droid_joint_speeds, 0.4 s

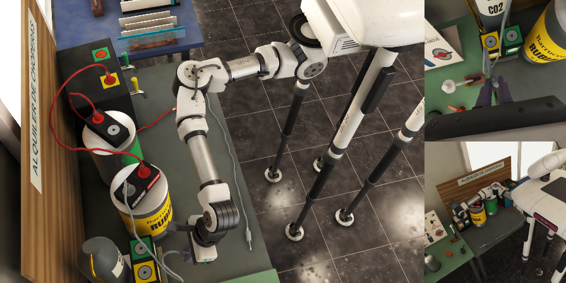R joints -5 100 -97 90 -103 84 -82, 691 425 238, 39 1 -92, -2 -100 -2, 16. Torso joints 666. Base. Camera 708 740 1305, -13 -51 -85, -97 24 0

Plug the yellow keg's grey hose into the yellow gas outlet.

[-0.04, 0.11, -0.36, -0.13, -0.77, -0.28, 0.06, 1.00, 0.000, 0.000, 0.000, 0.000]
